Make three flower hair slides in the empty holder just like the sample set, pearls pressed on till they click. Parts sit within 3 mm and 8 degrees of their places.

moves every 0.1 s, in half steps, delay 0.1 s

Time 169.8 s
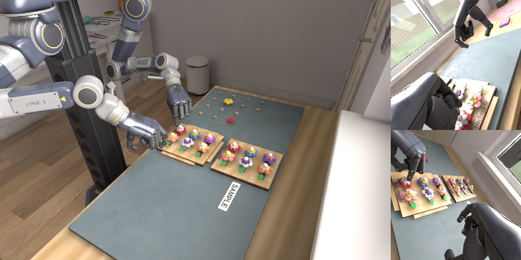C536 R463619394500600500599500512039t515509615i515584617m506543574r490541566l478539560e364568361 L481630443504595470462530588000t521455581i517453624m506457574r490459566l477461560e409611519

L503512510
L500512502
L500510502
L500514502
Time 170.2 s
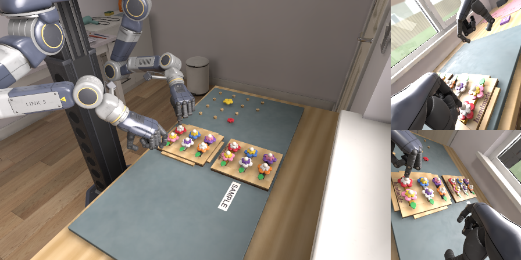C536 R463619393500600500599500512039t515509615i515584617m506543574r490541566l478539560e364568361 L482632445504595470462529588000t521455581i517453624m506457574r490459566l477461560e408610519

L500522502
L498528504
L498532504
L498532502
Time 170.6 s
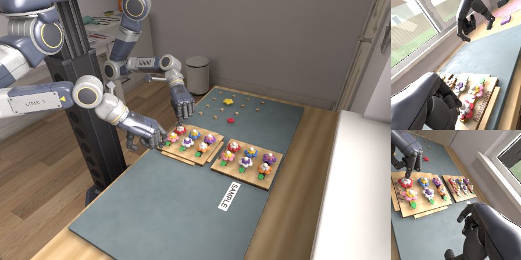C536 R463619394501600500599499512039t515509615i515584617m506543574r490541566l478539560e365568361 L483633445505595468462531587000t521455581i517452625m506457574r490459566l477461560e407610519

L498532502
hold
hold
L498520502
L498508502
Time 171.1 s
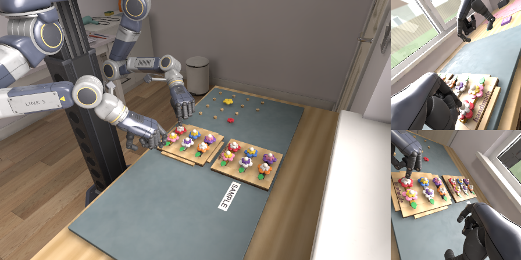C536 R463619394501600500599499512039t515509615i515584617m506543574r490541566l478539560e365569361 L483633445505595468462532587000t521455581i517452625m506457574r490459566l477461560e407610520

L500498502
L504488500
L527482486i500501500
L552482471
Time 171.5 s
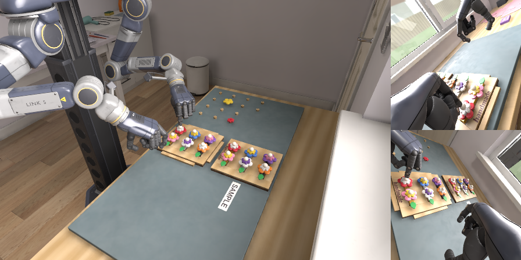C536 R463619393500600500599500512039t515509615i515584617m506543574r490541566l478539560e365568361 L484631444504595470462529588000t521455581i517452624m506457574r490459566l477461560e413613520

L560492468
L554500473i500499500
L529506486
L506508496
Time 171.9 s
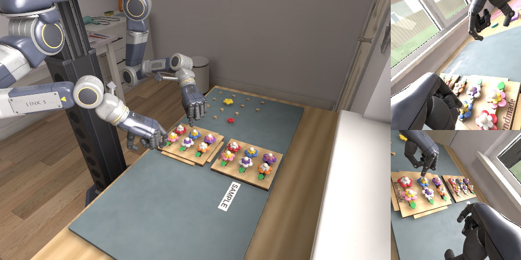C536 R463619393500600500599500512039t515509615i515584617m506543574r490541566l478539560e364568361 L496630438504595470462529588000t521456581i517453624m506457574r490459566l477461560e430618521

L498510502
L498512502i500498501
L500516502
L500520502
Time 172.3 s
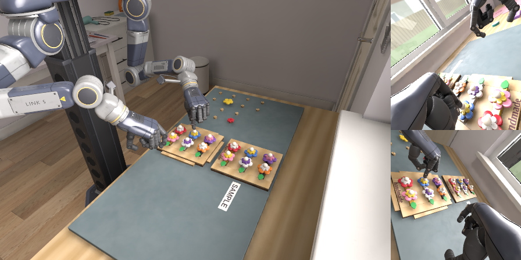C536 R463619393500600500599499512039t515509615i515584617m506543574r490541566l478539560e364568361 L496632437504595470462530588000t521456581i518453624m506457574r490459566l477461560e429617521

L498528504
L498534504i499500500
hold
L498530502i500501500
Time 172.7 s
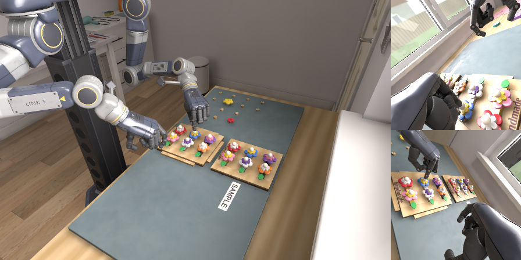C536 R463619394501600500599499512039t515509615i515584617m506543574r490541566l478539560e365568361 L496633437505595468462532587000t521455581i517451625m506457574r490459566l477461560e427617520

hold
hold
L498518502i500502499
L498508502
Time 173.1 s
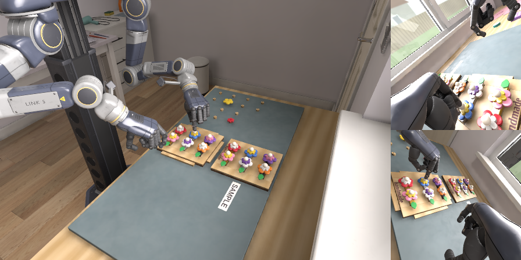C536 R463619394501600500599499512039t515509615i515584617m506543574r490541566l478539560e365569361 L496633437505595468462531587000t521455581i517451625m506457574r490459566l477461560e428617521

L498496502
L498484504i500504499
L498472502
L500462506i500501500
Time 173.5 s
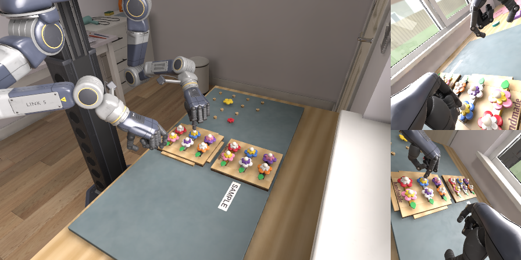C536 R463619393500600500599500512039t515509615i515584617m506543574r490541566l478539560e365568361 L496631438504595470462529588000t521455581i517453624m506457574r490459566l477461560e430618521

L507458524506500500500i500499500
L515456547512498501500
L524464570516496503500
L529476586520494503500
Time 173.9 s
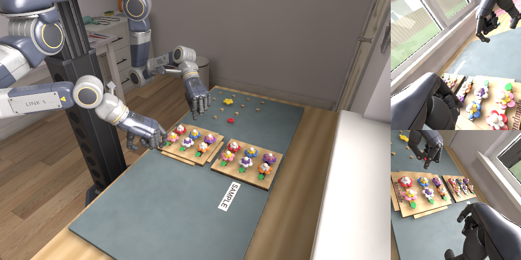C536 R463619393500600500599500512039t515509615i515584617m506543574r490541566l478539560e364568361 L498622445504597476461524589000t521456581i518454624m506457574r490459566l477461560e437618521

L530484592522494503500
L531490590522494503500
L527496580520496503500
L522498567518496503500
